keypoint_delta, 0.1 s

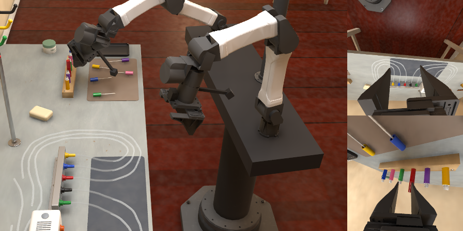R -305 1080 1655, -70 60 40, -44 8 -89, 32. L 94 966 1179, -26 96 -8, 30 0 -95, 75. Camera 1163, 3 62 78, 100 -5 0

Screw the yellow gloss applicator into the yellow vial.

R496495545523533484532538480 L500500500500500500500500500
